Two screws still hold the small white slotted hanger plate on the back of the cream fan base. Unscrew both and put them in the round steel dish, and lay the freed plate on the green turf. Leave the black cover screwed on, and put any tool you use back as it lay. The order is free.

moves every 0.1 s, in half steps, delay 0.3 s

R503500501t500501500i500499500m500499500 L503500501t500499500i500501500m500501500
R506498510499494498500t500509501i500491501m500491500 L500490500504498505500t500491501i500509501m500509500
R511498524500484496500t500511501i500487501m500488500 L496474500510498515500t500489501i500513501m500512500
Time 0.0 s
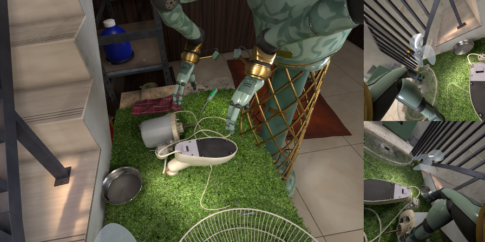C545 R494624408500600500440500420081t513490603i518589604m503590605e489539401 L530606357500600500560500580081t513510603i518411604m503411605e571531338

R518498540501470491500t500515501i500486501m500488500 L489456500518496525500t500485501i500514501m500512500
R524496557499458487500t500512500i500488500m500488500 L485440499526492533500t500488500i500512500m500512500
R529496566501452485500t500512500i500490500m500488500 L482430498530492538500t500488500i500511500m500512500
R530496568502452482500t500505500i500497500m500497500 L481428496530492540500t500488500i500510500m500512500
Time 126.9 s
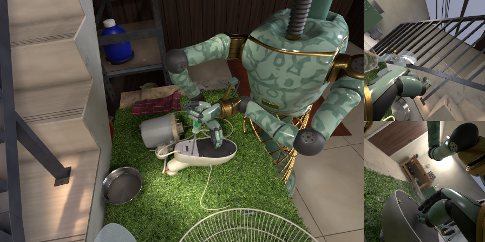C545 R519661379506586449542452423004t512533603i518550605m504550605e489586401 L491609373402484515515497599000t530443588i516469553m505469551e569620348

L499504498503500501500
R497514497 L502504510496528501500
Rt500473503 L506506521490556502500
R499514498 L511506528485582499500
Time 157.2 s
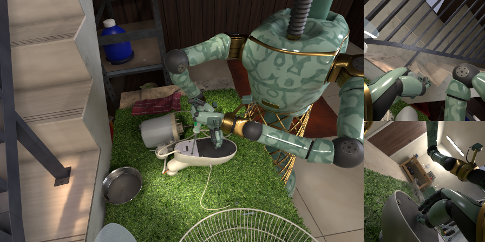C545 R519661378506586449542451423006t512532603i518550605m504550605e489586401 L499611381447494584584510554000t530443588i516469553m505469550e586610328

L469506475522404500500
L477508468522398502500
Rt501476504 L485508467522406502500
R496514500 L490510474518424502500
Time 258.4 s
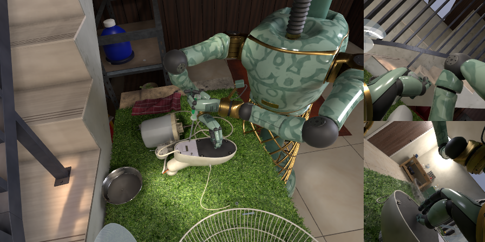C545 R518661378507586449542452423007t513531603i518550605m504550605e489586401 L498611396448495585585509552000t530443588i515469553m504469550e574600334

Rt500477504 L512506498493536498500e486458503
L516506502493540498500e470434516
Rt500478503 L517506504491550499500e458434531
L520506501489564498500e447450550
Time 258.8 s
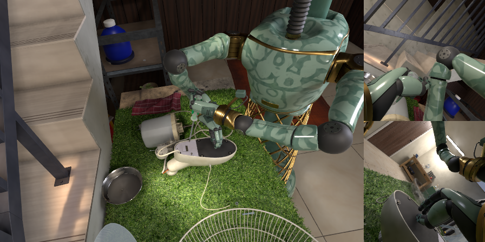C545 R518660378506586449542452423007t513531603i518550605m504550605e489586401 L502612396479501598597511521000t530443588i515469553m504469551e576598332

L524508495489566498500e447480557
R498512501t500477503 L521506494490556497500
L516506498493536498500
L510506503497518499500
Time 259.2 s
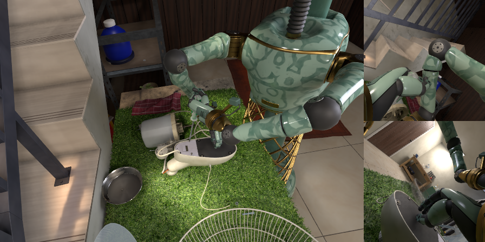C545 R518661378506586450541452423006t513531603i518550605m504550605e489586401 L508613395521509597597510478000t530443588i515469553m505469551e567588341

hold
hold
Rt499476503
L501506504
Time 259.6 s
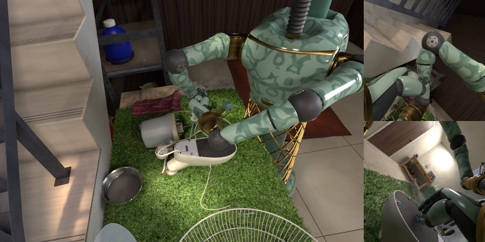C545 R518660378506586449542452423006t513531604i518550605m504550605e489586401 L510614395536513592592508462000t530443588i515469553m504469551e563589345

L498510505504496499500
L490510508508474499500
L486508509513454499500
L481506507514452497500
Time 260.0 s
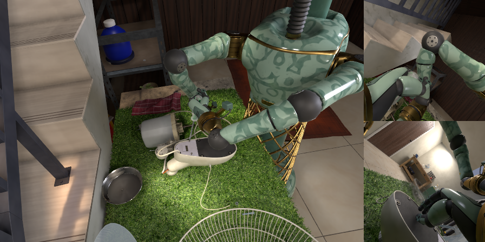C545 R519660378506586449542452423007t513530604i518550605m504550605e489586401 L510614395535513593593509464000t530443588i515469553m505469551e563589345

Rt500477502 L480506503513458495500
L484508504512462498500
L484508504512462498500
L482508503512460498500e536586482
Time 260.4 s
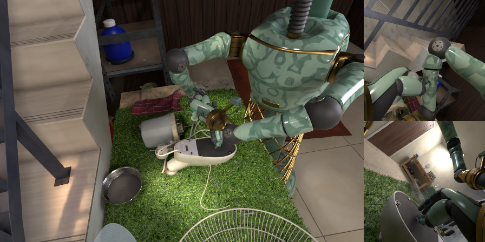C545 R519660378506586449542452423007t512530604i518550605m504550605e489586401 L506613397502507600599511498000t530443588i515469552m505469550e571589336

L484508502512464498500e538602494
L489506500512470498500e527582504
L491506504510476498500e507530506
L488508502510476498500e489492504
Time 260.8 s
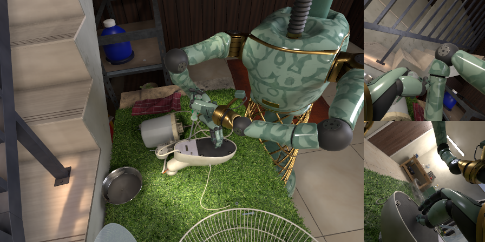C545 R519660379506586449542452423008t512530604i518550605m504550605e489586401 L502612397473501596596511527000t530443588i515469552m505469550e578606332

L487508501510474498500e485488506
L489508500508474499500
Rt500478503 L489510500508474499500
L488508496510474498500
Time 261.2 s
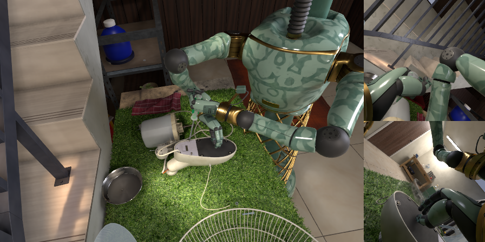C545 R519660379506586449542452423008t512530604i518550605m504550605e489586401 L499612397456497590589510544000t530443588i515469552m505469550e577605333

L488508496510474498500
L483508494513464499500
L476506488518430502500e462552562
Rt501477502 L473506480522406500500e449568597
